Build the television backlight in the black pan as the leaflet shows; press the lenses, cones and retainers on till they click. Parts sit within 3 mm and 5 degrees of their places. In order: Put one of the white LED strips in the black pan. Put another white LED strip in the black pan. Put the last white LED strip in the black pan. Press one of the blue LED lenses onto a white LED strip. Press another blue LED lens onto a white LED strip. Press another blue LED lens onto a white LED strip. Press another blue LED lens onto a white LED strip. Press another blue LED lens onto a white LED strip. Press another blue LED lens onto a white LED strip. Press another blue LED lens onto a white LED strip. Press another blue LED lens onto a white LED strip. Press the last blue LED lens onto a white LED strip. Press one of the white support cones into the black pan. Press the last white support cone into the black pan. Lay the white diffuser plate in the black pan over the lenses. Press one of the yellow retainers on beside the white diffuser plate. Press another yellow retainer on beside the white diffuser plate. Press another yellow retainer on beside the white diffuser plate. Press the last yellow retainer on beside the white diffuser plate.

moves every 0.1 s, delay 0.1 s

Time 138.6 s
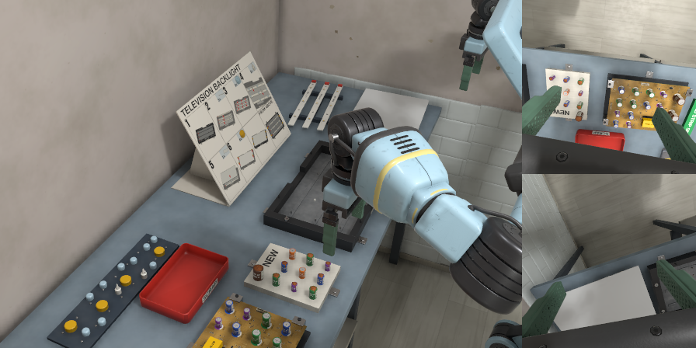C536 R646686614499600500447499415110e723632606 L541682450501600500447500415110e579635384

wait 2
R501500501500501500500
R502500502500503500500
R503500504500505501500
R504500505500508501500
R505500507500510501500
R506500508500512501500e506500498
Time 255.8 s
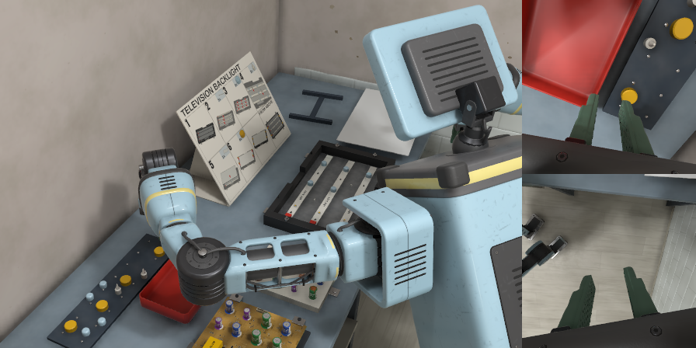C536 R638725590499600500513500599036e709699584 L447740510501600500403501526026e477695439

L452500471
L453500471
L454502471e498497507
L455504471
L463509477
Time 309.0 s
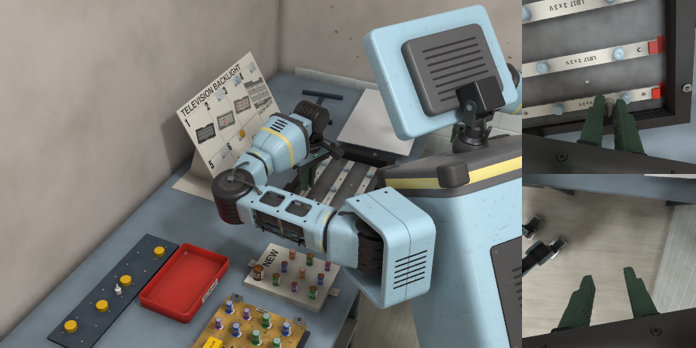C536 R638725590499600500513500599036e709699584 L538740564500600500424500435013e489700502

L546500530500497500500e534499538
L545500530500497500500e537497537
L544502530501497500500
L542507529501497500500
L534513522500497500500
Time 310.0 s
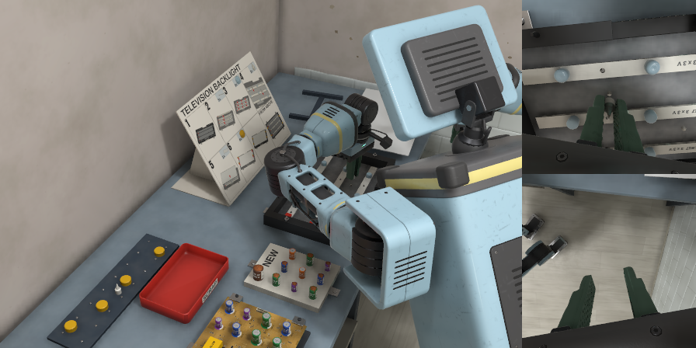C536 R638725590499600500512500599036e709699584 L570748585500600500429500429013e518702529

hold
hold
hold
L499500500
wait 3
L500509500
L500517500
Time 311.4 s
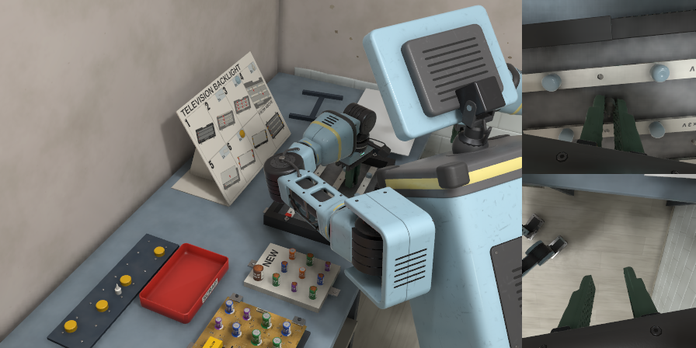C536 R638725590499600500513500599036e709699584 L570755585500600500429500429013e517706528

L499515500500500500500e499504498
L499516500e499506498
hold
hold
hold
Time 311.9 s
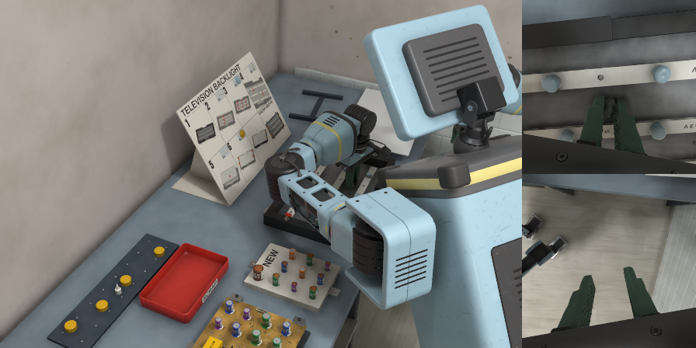C536 R638725590499600500512500599036e709699584 L570755585500600501429501429013e517706528

L499511500
L499506500
L500502500
L500498499
hold
hold
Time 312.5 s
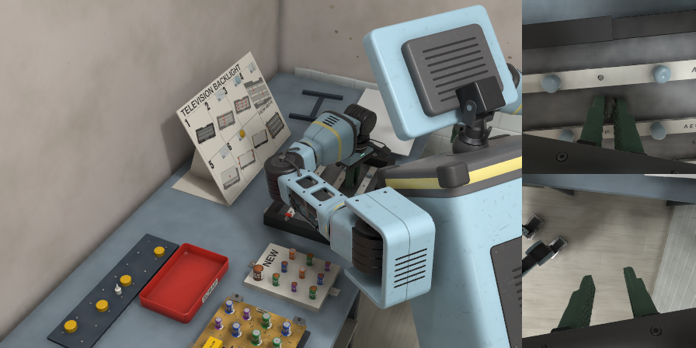C536 R638725590499600500513500599036e709699584 L570755585500600500429500429013e517706528

L500497500
hold
L500497500500500500510
hold
L500499499
hold
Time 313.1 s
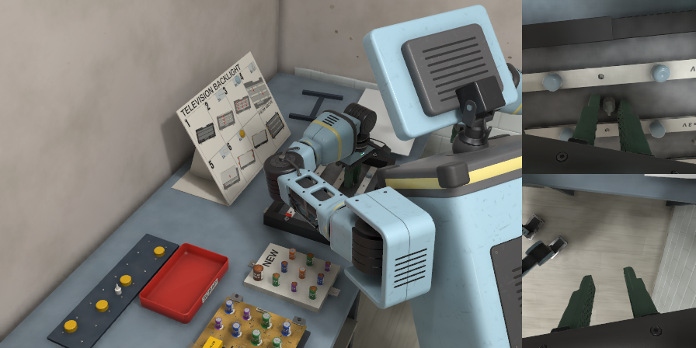C536 R638725590499600500513500599036e709699584 L570754585500600501429500429023e517706528

hold
hold
L500498500
L500488500
L498476499500501500500
L488469492500503500500
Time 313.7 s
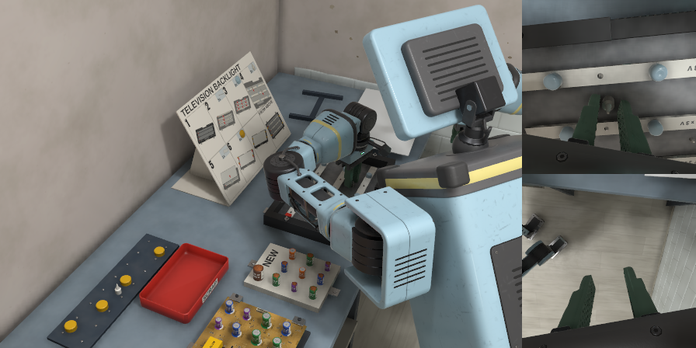C536 R638725590499600500513500599036e709699584 L570752585500600500429500429023e517705528

L475468483500504500500e475484486
L464480475500505500500e465489477
L457492470500505499500
L454499468499505500500
L454500468499504500500
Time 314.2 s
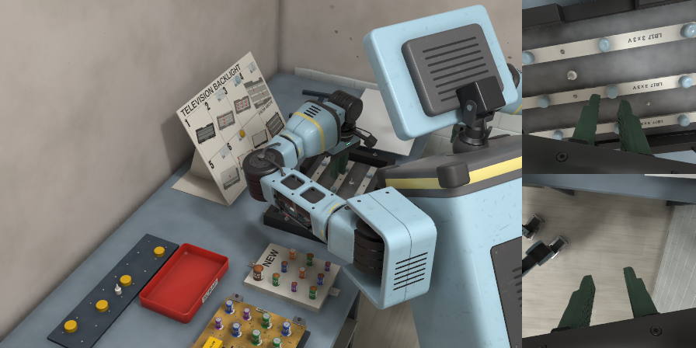C536 R638725590499600500513500599036e709699584 L555740575500600501424501435023e503699518

L455501468499504500500
L455501468500505500500e468499456
L454500468500505500500e471497454
L454499468499504500500e475497454
L454500468499504500500e479499453
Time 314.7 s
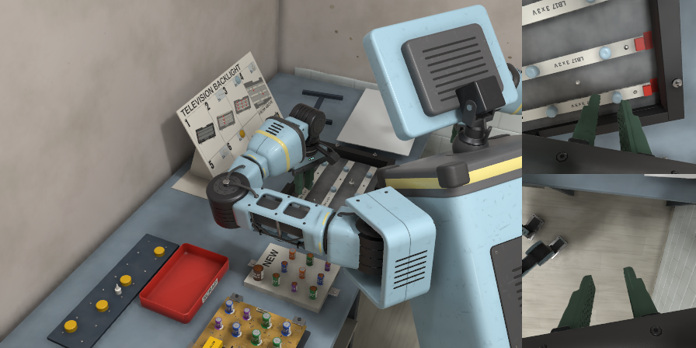C536 R638725590499600500513500599036e709699584 L530740558500600501419501442023e485700495

L454500469500504500500e483498454
L454500468500504500500e486495453
L454500468500505501500
L454500468500505501500
L454500468499504500500
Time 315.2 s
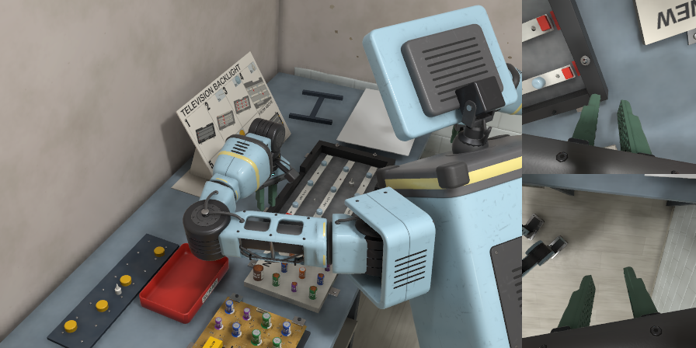C536 R638725590499600500513500599036e709699584 L505740541500600501414501448023e476698469

L454500468500504500500
L454500468500504500500
L454500468500504501500
L454499468500505501500
L455500468500505500500
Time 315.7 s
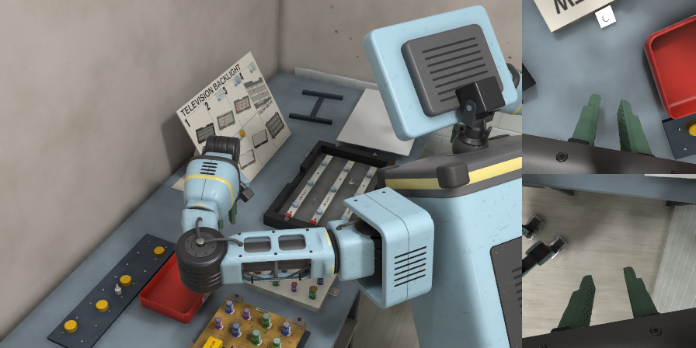C536 R638725590499600500513500599036e709699584 L480740524500600501411501455023e475696446

L454500468500504500500
L454500468499504501500
L454500468499505501500
L455500468500505501500
L454500468500504501500
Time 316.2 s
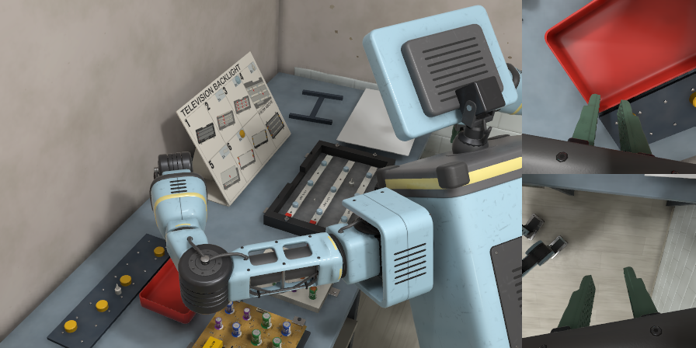C536 R638725590499600500513500599036e709699584 L455741507500600500407500463023e478693432

L454500468500504500500
L455500468500505500500
L456503468500505501500
L459507471500505501500
L471514480
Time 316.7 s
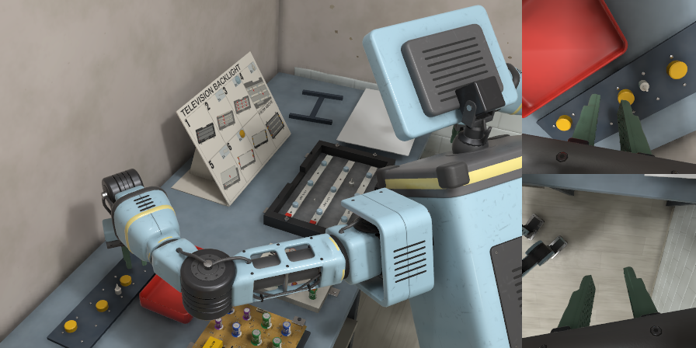C536 R638725590499600500513500599036e709699584 L430741489501600501404501471023e479692429

L484519489
L494514497499500501500
hold
hold
hold
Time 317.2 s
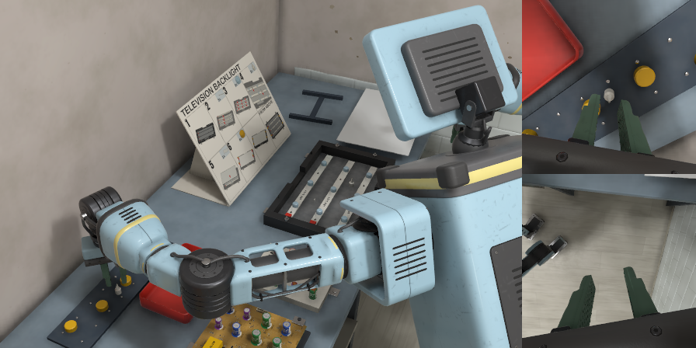C536 R638725590499600500513500599036e709699584 L422747484500600500403500474023e479693430

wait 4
L501499500
hold
hold
hold
L499509501
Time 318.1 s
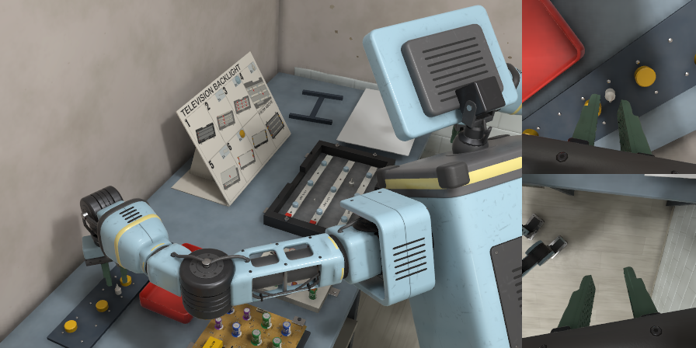C536 R638725590499600500513500599036e709699584 L422747484500600500403500474023e479693430

L499518501
L499520500
L499516500
L500509500
hold
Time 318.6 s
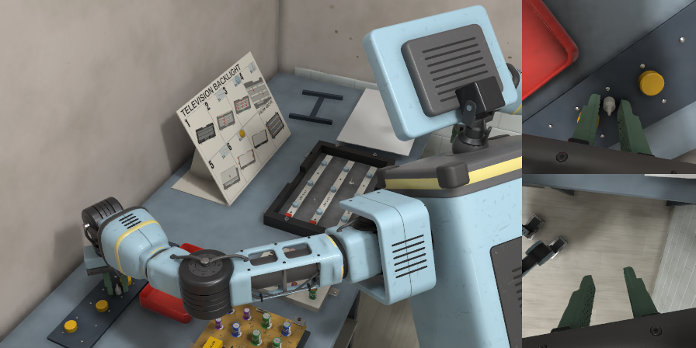C536 R638725590499600500513500599036e709699584 L422755484500600500403500474023e479694431

hold
hold
hold
L500500500500500500477
hold
hold
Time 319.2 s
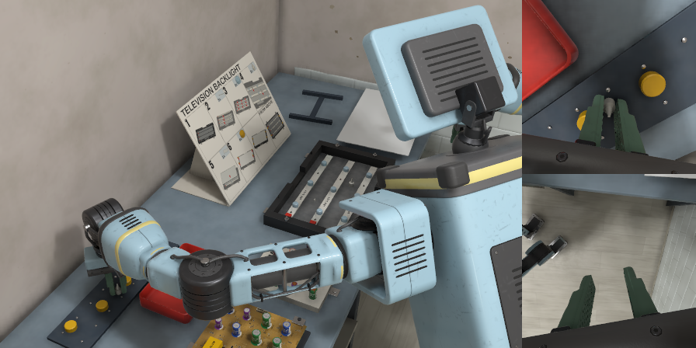C536 R638725590499600500513500599036e709699584 L422755484500600500403500474013e479695431

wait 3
L500498500
L500488500
L502477501500499500500
L510469508500497500500
L520467516500495500500
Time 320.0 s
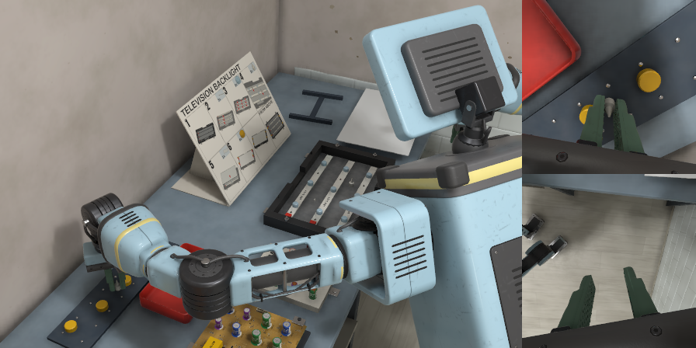C536 R638725590499600500513500599036e709699584 L422750484500600500404500473013e479694430

L532477523500494500500
L540490528500494499500
L543499531500495499500
L544501532500495499500
L544501532501495499500
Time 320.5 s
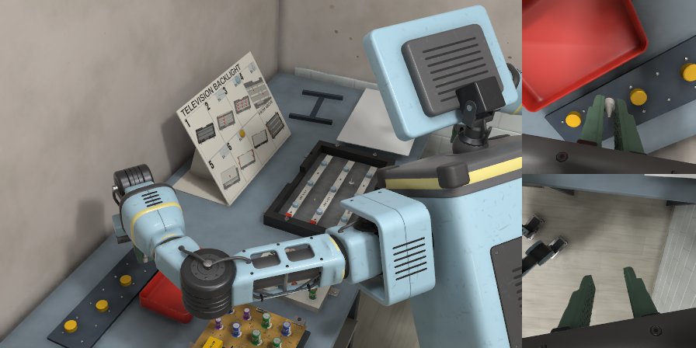C536 R638725590499600500513500599036e709699584 L440740496500600500407500464013e479693429

L544500532501495499500
L544500532500495499500
L543501532500495500500
L543501532500495500500e494504524
L544500531500495499500e495504528
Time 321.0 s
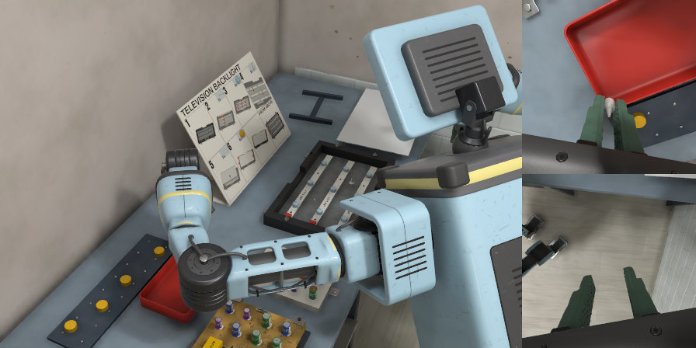C536 R638725590499600500513500599036e709699584 L464741513500600500411500455013e477696437

L544499532500495499500
L544501531500495499500
L544501532500495500500
L544501531500494500500
L544500531500495499500
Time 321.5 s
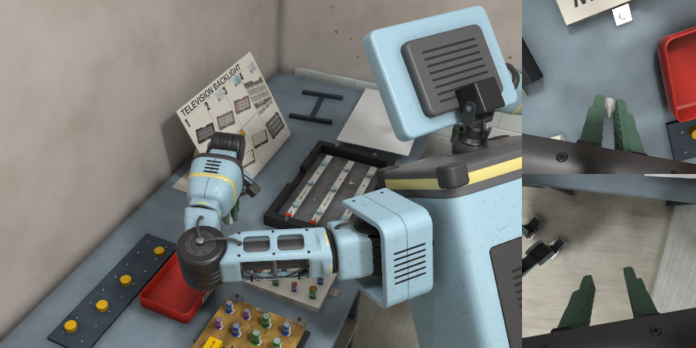C536 R638725590499600500513500599036e709700584 L487741530500600500415500447013e475700454

L543500531500495499500
L544500532500495500500e508505545
L544500532500495500500e511503546
L544500531500495500500e514501546
L544501531500495499500e515496543
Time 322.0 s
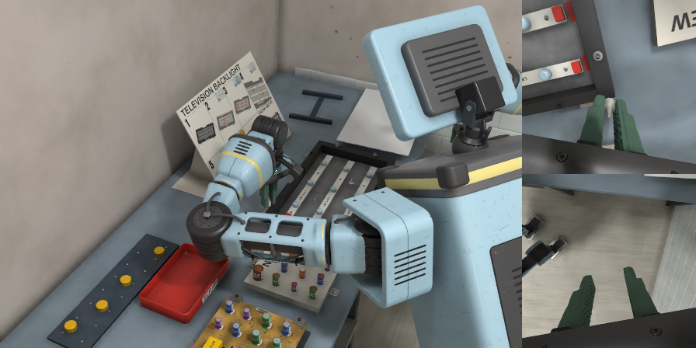C536 R638725590499600500513500599036e709699584 L511740547500600500421500439013e478703479

L543500531501495500500e517494541
L542501531501495500500e522497543
L542505530500495500500
L538510527500495500500
L525517518
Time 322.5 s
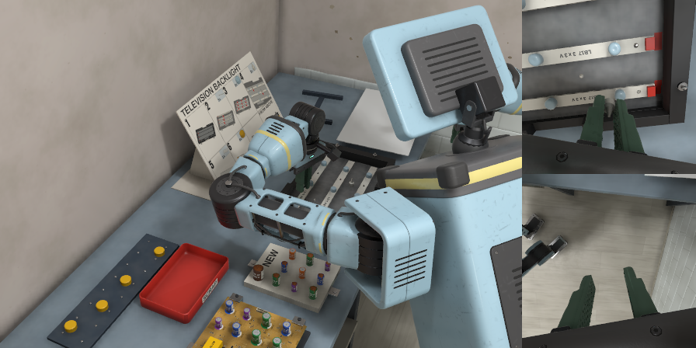C536 R638725590499600500513500599036e709699584 L535741564500600500427500431013e489702502

L512519508
L503513502501499499500
hold
L500500500500500500500
hold
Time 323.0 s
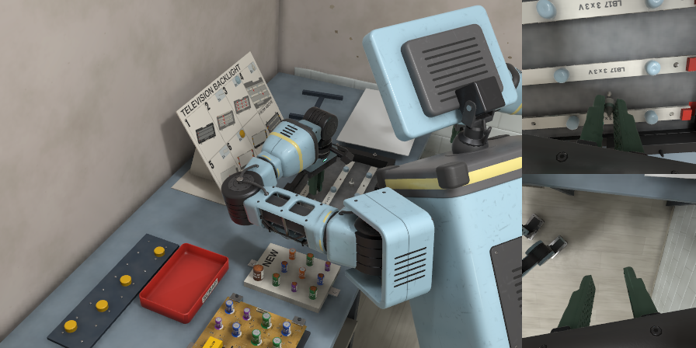C536 R638725590499600500512500599036e709699584 L542748569500600501430501429013e494706508

L500501500
L499508500
L499516500
L499517500
L500514500
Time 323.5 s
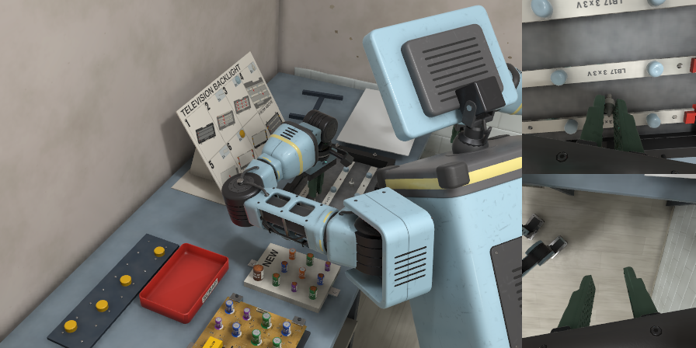C536 R638725590499600500513500599036e709699584 L542751569500600500429500429013e494708508

L500510500
L500510500
L499512500
L499515500
L499515500
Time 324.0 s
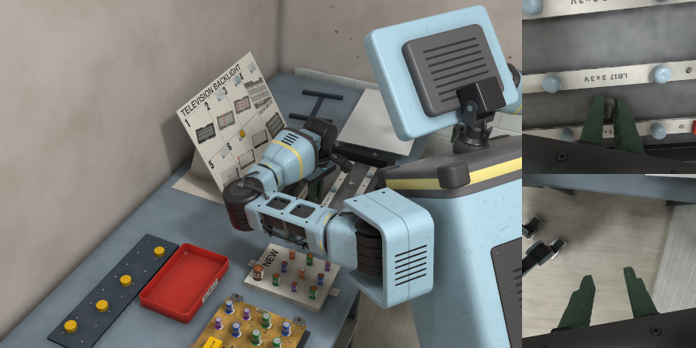C536 R638725590499600500513500599036e709699584 L542755569500600501429501429013e494710507

hold
hold
L499511500e500500500
L500506500
L500502500
L500498500
